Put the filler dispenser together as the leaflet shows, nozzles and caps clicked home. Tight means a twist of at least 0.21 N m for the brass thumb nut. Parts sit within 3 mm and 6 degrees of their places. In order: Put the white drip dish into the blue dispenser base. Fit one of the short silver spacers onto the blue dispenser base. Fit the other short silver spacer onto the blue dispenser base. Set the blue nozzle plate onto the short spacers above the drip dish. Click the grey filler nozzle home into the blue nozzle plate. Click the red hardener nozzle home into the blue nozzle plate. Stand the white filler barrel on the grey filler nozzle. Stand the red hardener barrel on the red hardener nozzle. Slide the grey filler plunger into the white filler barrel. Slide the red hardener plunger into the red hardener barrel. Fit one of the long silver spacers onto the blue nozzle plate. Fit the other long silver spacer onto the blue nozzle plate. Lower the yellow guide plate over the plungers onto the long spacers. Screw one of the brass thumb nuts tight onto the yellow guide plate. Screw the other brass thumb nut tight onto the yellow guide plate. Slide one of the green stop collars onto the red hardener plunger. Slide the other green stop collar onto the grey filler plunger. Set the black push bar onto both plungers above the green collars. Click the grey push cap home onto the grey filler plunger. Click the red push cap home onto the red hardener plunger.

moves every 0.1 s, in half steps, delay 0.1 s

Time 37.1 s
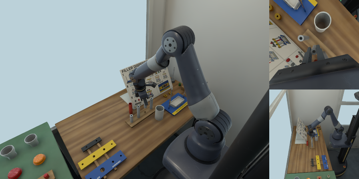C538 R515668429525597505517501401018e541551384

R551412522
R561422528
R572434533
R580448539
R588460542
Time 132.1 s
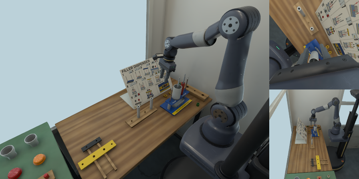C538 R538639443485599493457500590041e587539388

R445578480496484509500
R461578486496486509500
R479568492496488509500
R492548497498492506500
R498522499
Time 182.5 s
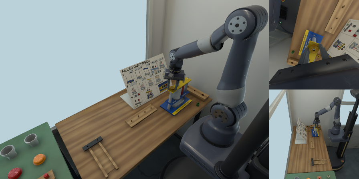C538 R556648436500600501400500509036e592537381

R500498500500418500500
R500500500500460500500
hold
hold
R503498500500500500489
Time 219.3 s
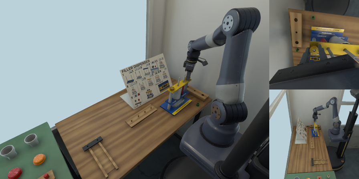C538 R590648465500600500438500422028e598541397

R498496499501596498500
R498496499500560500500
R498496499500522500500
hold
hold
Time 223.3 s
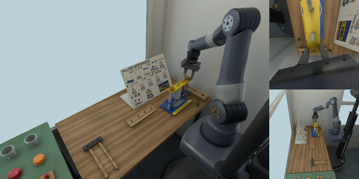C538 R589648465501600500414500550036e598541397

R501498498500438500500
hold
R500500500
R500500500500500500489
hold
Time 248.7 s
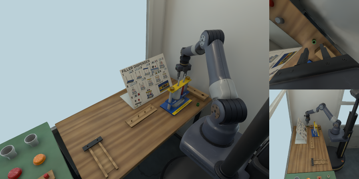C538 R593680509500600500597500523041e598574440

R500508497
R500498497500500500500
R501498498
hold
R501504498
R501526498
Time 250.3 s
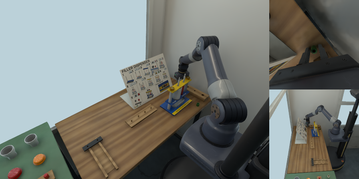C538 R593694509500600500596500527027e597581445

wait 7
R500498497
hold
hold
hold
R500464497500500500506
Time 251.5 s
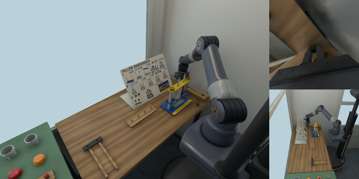C538 R593694509500600500596500527017e597581445

R499430494
R499408487
R497404480
R493402472500500500506
R491404461
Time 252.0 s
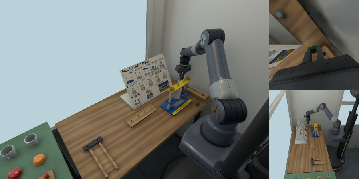C538 R592671505500600501596499527018e597567434

R488408452
R486414445
R483418438
R482424430
R481432424
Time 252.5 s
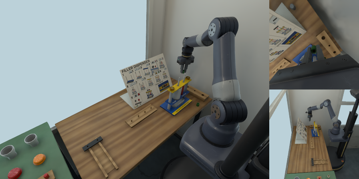C538 R589650491500600501596499527018e597553419

R481438421
R479442417
R479444417
R479446417
R479452420
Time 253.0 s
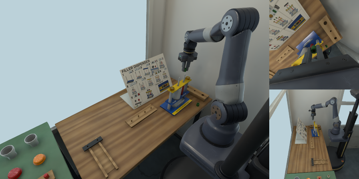C538 R583633467500600501596499527018e597539391

R481472434
R487490451
R495500474
hold
R500500500
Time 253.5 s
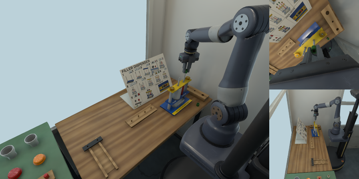C538 R580629456500600501596500527018e598536381

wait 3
R502500501
hold
hold
R500500500
hold
hold
R502510501500502500490
R502520501
R502528501
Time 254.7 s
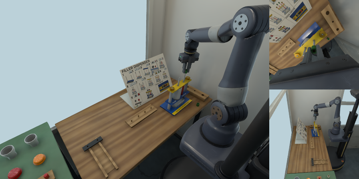C538 R580631456500600501596500526017e598537382

R500530500
R501538498
R500544500
R500546500
R501542498
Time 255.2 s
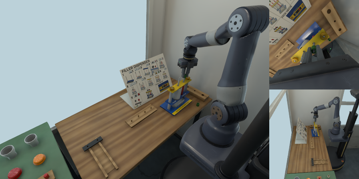C538 R580640456500600500597500526017e597538387

R501536498
R501526498
R500514500
hold
hold
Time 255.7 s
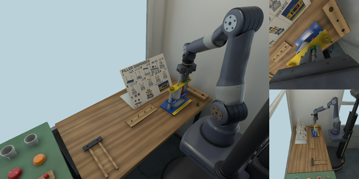C538 R580648456500600500596500526017e596539391

R501500498500500500517
hold
hold
hold
R501494498
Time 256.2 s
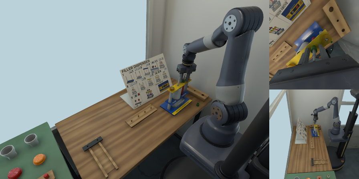C538 R580648456500600500596500526034e596539391

R504474491
R509458477500500500508
R522474449
R536504427
R547532430
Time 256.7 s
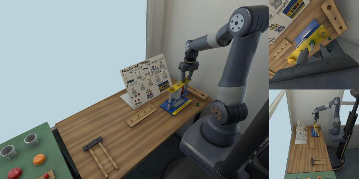C538 R582643451500600501596500526042e598537383

R552552446
R556568471
R556578491
R551582508
R550582517
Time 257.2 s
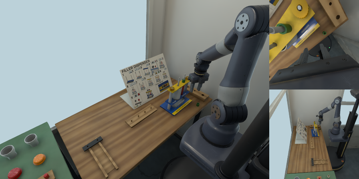C538 R596658439500600500596500526042e601537383

R547580520
R546580522
R540568520
R532552514
R518528506
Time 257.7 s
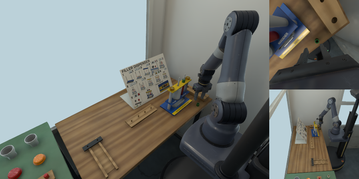C538 R609680445500600500596500526042e606545408

R506508502
hold
hold
hold
hold
R500528500
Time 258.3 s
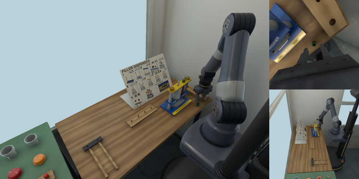C538 R611683446500600500596500526042e607548412

R500554500501498498500
R500556500
R500542500
R500524500
hold
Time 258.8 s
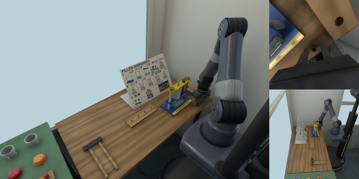C538 R611695446501600501596499527042e608555423

hold
R500498497502500501460
R501498498500500500460
R501500498500500500463
R500500500
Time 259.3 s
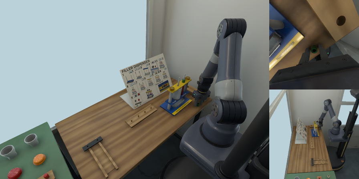C538 R611695446501600501596499527023e608555423

hold
hold
hold
hold
R500468500500500500506
R500434500
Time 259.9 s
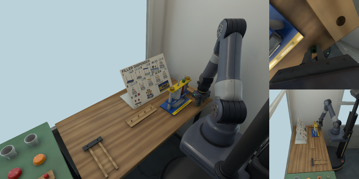C538 R611694446501600501596499527018e608555423

R498412499
R497404498500500500506
R493400500
R487404501
R478404499
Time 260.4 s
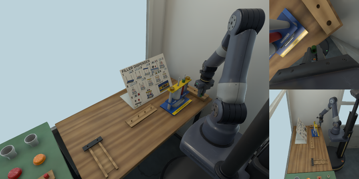C538 R610667446501600502596499527019e605540395

R470406500
R459412502
R450418500
R439426502499500502500
R429432502
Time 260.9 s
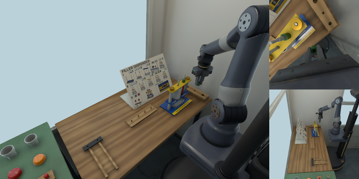C538 R599645445501600502596498527019e602536379

R422442502
R416450503
R415458504
R419466502
R434482501
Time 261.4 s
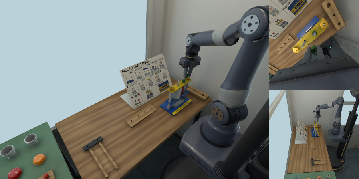C538 R577630446501600501596499527019e600535373

R452498502
R474504501
hold
hold
hold
hold
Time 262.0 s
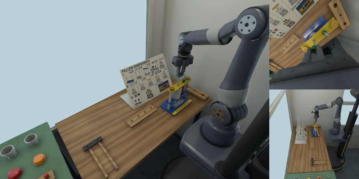C538 R568629446500600501596499527019e598536375

R502510501500500500490
R503520502
R502528501
R500532500
R500538500
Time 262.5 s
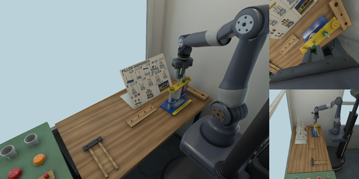C538 R568634446500600501596499527018e597536377

R503542500
R503544500
R500542500
R500536500
R501526498
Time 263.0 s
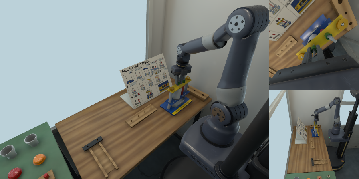C538 R568646446500600501596499527018e594537384

R501514498
hold
hold
R500500500500500500515
hold
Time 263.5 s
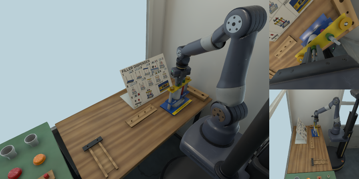C538 R568648446500600501596499527019e594537385

hold
hold
R502480501
R502448501
R501420498500502500516
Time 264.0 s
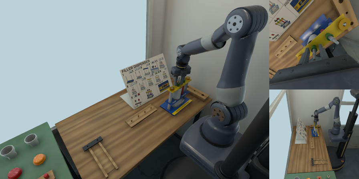C538 R568643446500600501596499527033e595537382

R502406494
R502410477500506500500
R502426447500512500500
R494458424499518502500
R480492413499520502500
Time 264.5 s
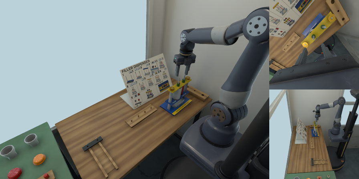C538 R569623438500600502598499520049e601535369

R456518418498520499500
R433530436498518499500
R418538452499518502500
R412540460499520502500
R411540462499520502500
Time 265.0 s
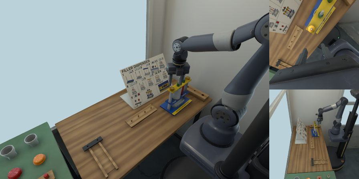C538 R553629420500600501600500502049e605535362

R408540462499520502500
R410540464499518502500
R410540464499518502500
R410540464500520503500
R410542464500520503500
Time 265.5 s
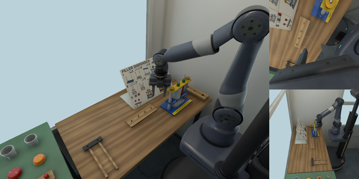C538 R528640409500600501599500484049e591536372

R410542464499518502500
R410540464499518502500
R408540462499520502500
R408542462499520502500
R410542464500520503500
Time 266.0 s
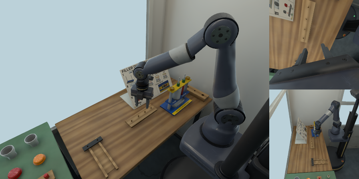C538 R504651399500600500594500466049e571541377

R410540464500520503500
R411540462499518502500
R413540463499518502500
R411540462499520502500
R411538462500520500500
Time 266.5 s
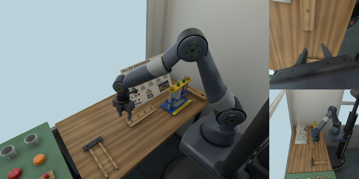C538 R480662388500600500586501449049e549553376

R414538464500518500500
R414538464500518503500
R413538463500518503500
R411538462499520502500
R411540462499520502500
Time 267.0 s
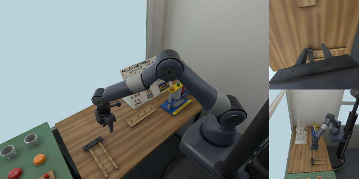C538 R455672377500600501576501435049e531570372

R416538463500518503500
R422534465500516503500
R433528470499516502500
R454518481499510502500
R480508493
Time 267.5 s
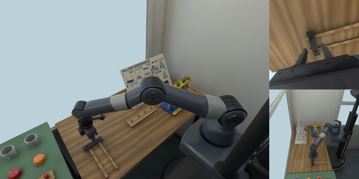C538 R434682368500600500564500423049e516596367

hold
R503496500
hold
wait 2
R503498500500502500500
hold
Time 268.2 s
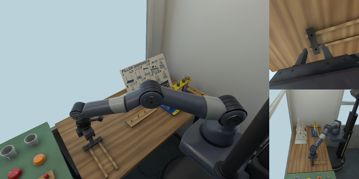C538 R433682367499600500564501423049e515600367

hold
R512522504
R517548507
R514554505
R506542502
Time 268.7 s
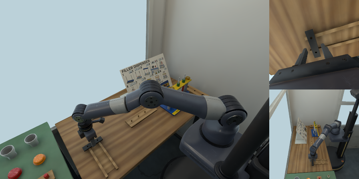C538 R434687368499600500563501423049e515601367

R504522501
R502506501
hold
R503498500503500500460
R503496500502500501460
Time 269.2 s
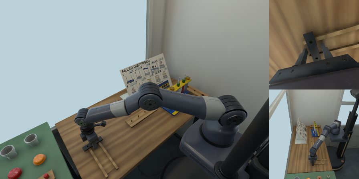C538 R435694368499600500563501423049e514604367

R503496500500500500460
R502498501500500500463
hold
R503500500
hold
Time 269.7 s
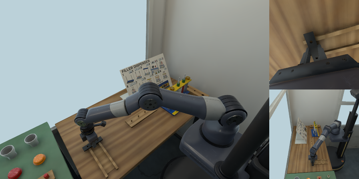C538 R435693368499600501563501423026e514604367

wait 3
R503472500500500500505
R503444500
R503434500
R503446500
R500466500
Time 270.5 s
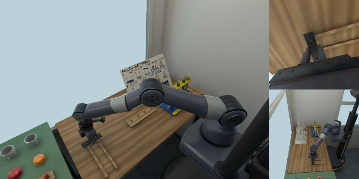C538 R435682368499600501563501423027e516597367

R503488500
hold
hold
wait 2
B500496500
B501484500
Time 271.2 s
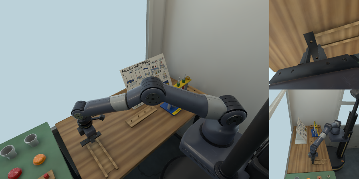C538 R435681368499600501563501423027e516596367

R503496502 B502469500
B503460500
B503462500
B502474500
B501490500
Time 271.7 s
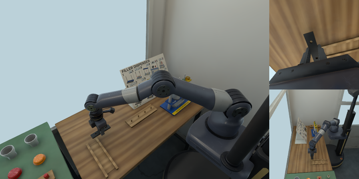C538 R448680381499600500563501423027e529596379

hold
hold
hold
hold
hold
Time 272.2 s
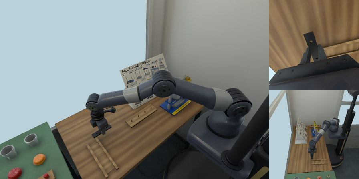C538 R448680381499600501563501423027e529597379

hold
R529484511
R559470524
R581458532
R590456534
